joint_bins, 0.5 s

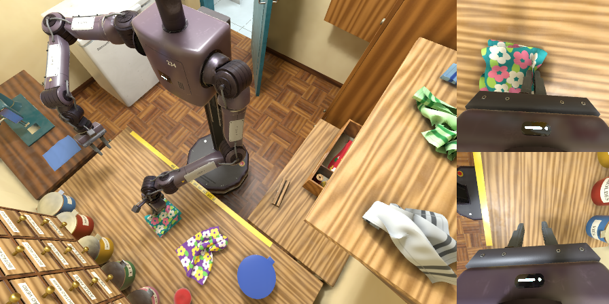R joints 85 67 -101 109 -58 0 38, 470 -238 1004, 16 29 -94, 99 1 17, 36. L joints 18 14 -36 81 -18 -70 49, 555 99 858, 39 5 -92, -7 -99 -8, 4. Torso joints 861. Base. Camera 471 504 1879, -32 -26 -91, -57 82 -4

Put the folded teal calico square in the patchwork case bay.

128 129 128 129 128 128 128 84 125 126 138 137 121 120 126 0 128 128 128 128
